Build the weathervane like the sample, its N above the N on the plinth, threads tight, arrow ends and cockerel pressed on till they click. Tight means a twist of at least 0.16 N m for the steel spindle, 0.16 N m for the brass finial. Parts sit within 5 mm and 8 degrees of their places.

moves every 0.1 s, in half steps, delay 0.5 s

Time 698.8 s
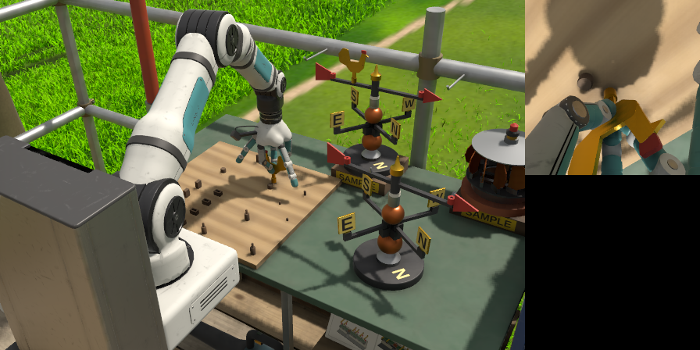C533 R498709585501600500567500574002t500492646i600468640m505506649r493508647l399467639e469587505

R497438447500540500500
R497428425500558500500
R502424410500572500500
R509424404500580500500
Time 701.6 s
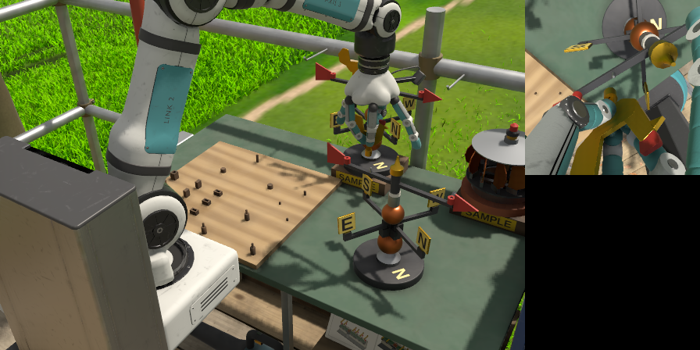C533 R550647508499600500431500428002t500491647i592470644m506506649r495508647l410471645e471550452

hold
R500500498498502500500
R500502498498506500500
R500502498498506500500
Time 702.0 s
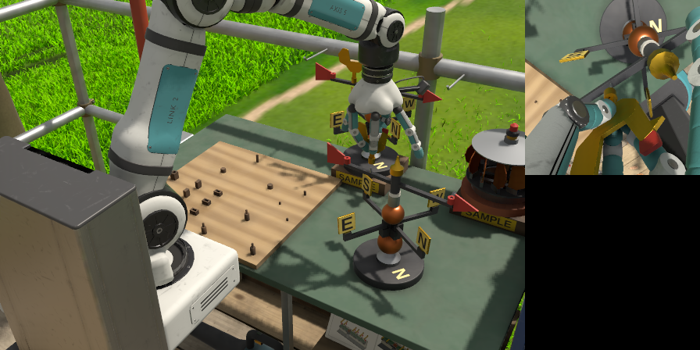C533 R550649508500600500430500429002t500491647i592470644m506506649r495508647l410471645e471550452

R500500498498504500500
R500500498
R499500496
hold
hold
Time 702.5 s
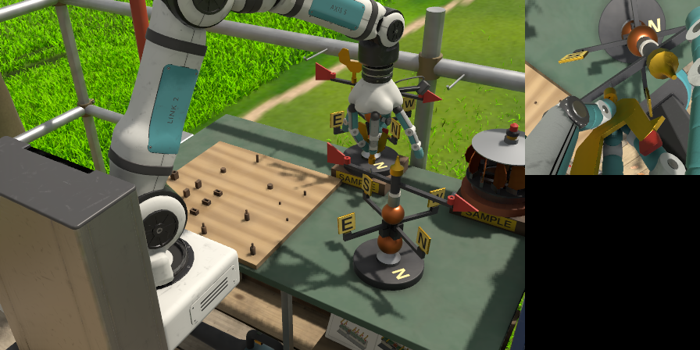C533 R550650508500600499428499430002t500491647i592470644m506506649r495508647l410471645e471550453

hold
R501498496498502502500
hold
hold
Rt501509495m492490493r506492494
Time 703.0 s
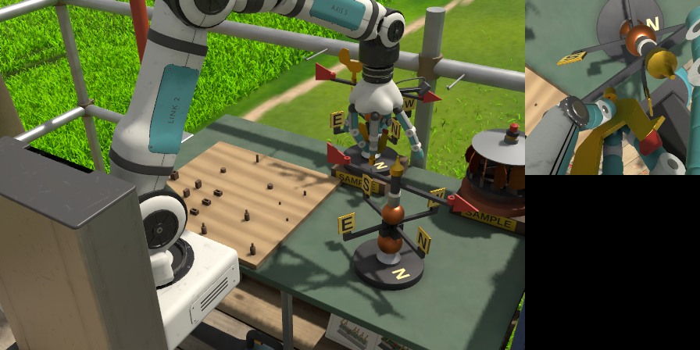C533 R550650508499600498427498431002t500491647i592470644m506506649r495508647l410471645e472551453

hold
hold
R500500498500498500500
R498500498500496500500
R498500500500494500500
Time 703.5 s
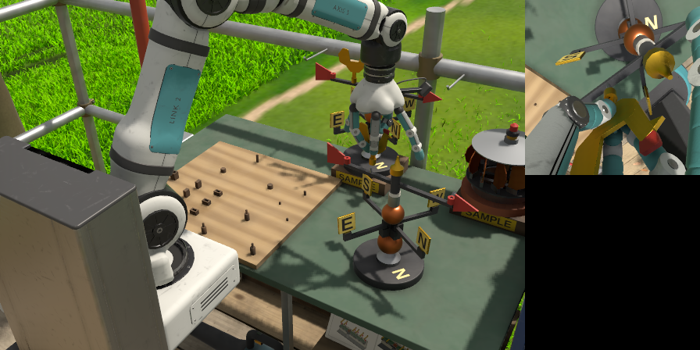C533 R550650508498600497427497432002t500491647i592470644m506506649r495508647l410471645e472551453

R498500500498492498500
R498502500498492498500
R498502500498494500500
R498500498498494500500
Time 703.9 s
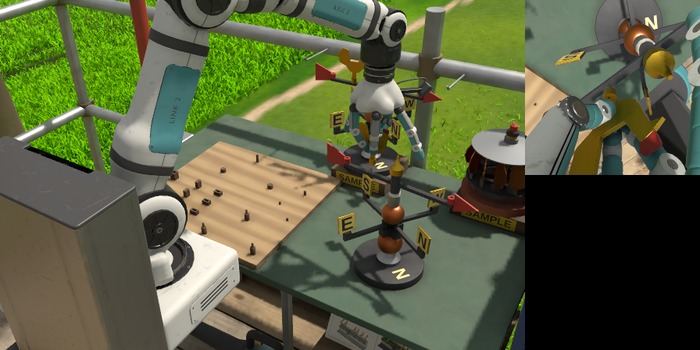C533 R550650508498600497427497431002t500491647i592470644m506506649r494508647l410471645e473551453

R498500498498492498500
R498500500498492498500
R498500500498494500500t501509495
R498502498498494500500t501509495
